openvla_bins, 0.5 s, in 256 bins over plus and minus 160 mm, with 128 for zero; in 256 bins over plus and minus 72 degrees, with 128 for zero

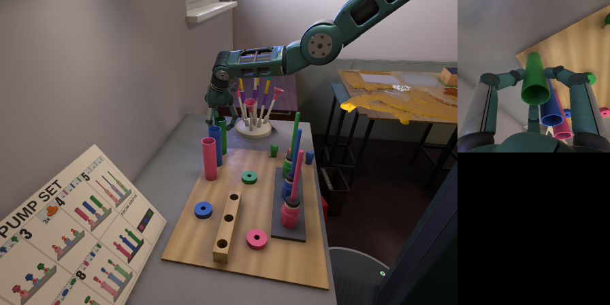R -31 -95 896, 2 83 56, 37 52 -77, 35, tips 0 -24 152, 24 14 152, -23 13 152. Base. Camera 549, -2 -83 -56

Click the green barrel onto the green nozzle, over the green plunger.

128 113 117 128 128 128 35 128 128 128 128 128 128 128 128 128 128 128 128
